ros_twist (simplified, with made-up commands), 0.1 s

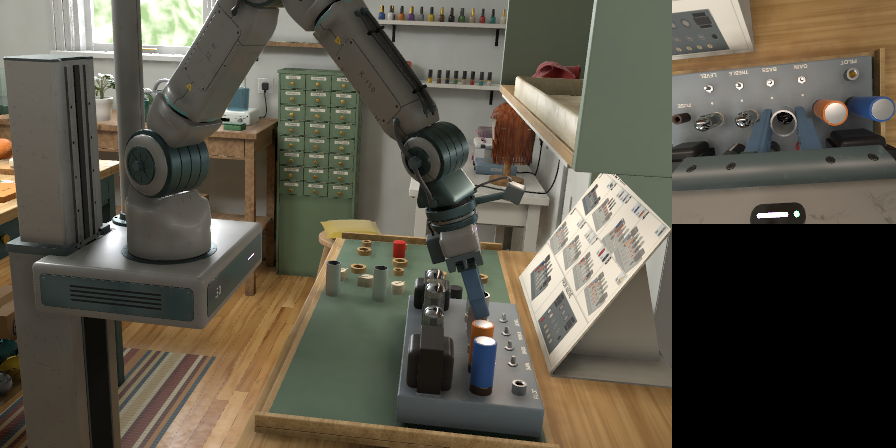R 597 -186 126, 35 1 -94, 3 -100 0, 26. Base. Camera 545 -1118 496, -16 95 -28, 98 17 4

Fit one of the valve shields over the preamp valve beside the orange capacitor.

twist: {linear: {x: 0.000, y: -0.002, z: -0.072}, angular: {x: 0.00, y: 0.00, z: 0.00}}
gripper: {position: 0.000}
cmd_vel: {linear: {x: 0.000, y: 0.000}, angular: {z: 0.00}}
